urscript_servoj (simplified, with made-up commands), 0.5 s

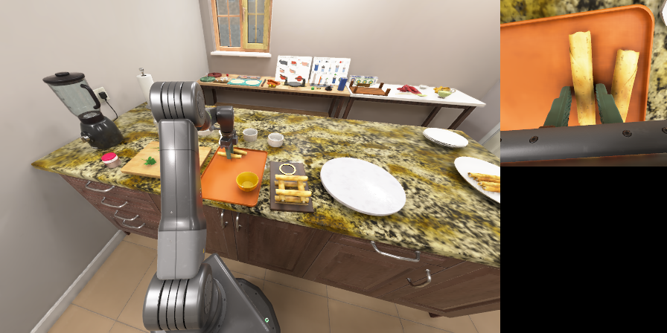R joints 40 50 60 0 70 -74, 491 -450 92, 0 0 -100, 56 -83 0, 31. Torso joints 435. Base. Head -42 42. Camera -106 -58 643, 55 -50 -67, -67 -74 0
servoj([0.7009, 0.8758, 1.0512, -0.0022, 1.2168, -1.2949])
rq_move(182)
set_torso([0.435])
set_base([0.000, 0.000, 0.0000])
set_head([-0.7312, 0.7328])

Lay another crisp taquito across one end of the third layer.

servoj([0.7010, 0.8728, 1.0571, -0.0023, 1.2066, -1.2949])
rq_move(198)
